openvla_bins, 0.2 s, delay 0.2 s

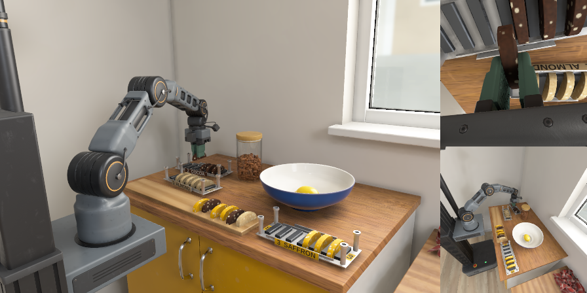R -89 28 1438, 3 97 22, 79 11 -60, 13. Base. Camera 1362, -3 -97 -24

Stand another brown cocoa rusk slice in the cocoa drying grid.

129 142 133 128 127 128 29 128 128 128
